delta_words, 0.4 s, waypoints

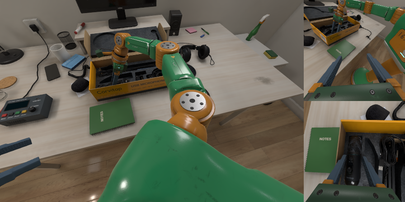R -203 445 392, -40 90 -19, -24 10 97, 52. L -287 281 36, 59 54 59, 80 -29 -53, 80. Camera 517, 0 85 53, 100 0 0

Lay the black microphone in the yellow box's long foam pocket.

R right 11 up 20 away 6 tipright 1 L right 0 tipaway 0
